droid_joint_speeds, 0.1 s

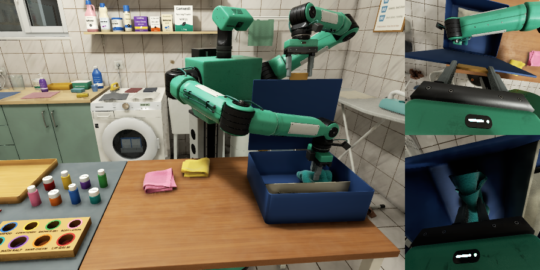R joints 84 -4 -101 77 -93 78 16, 535 157 857, -1 0 -100, 91 -41 -1, 19. L joints 137 41 -95 122 -58 86 56, 411 121 1253, 21 -10 -97, -42 -91 0, 70. Torso joints 629. Base. Camera 1072 -630 1391, -82 42 -39, 45 89 0

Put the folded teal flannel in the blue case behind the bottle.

[-0.03, 0.09, -0.04, 0.13, -0.05, -0.05, 0.05, 0.87, 0.00, 0.00, 0.00, 0.00, 0.00, 0.00, 0.00, 0.41, 0.000, 0.000, 0.000, 0.00]
